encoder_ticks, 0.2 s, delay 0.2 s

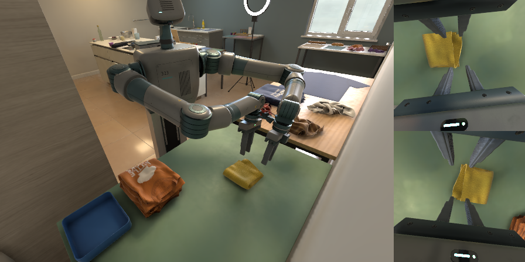R joints 81 -15 -97 88 78 -95 92, 452 197 86, 10 -16 -98, 20 -96 18, 36. L joints 78 50 -88 109 87 -78 -107, 560 231 93, -3 -18 -98, -25 95 -17, 40. Torso joints 687. Base. Camera 936 -346 699, -72 40 -57, 51 86 -4
2974,1875,941,3045,2937,965,3090,36,2935,2618,1047,3292,3034,1165,831,40,687,0,0,2048

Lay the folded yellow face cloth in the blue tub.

2976,1875,948,3024,2953,956,3076,36,2969,2675,1051,3312,3053,1134,918,40,686,0,0,2048
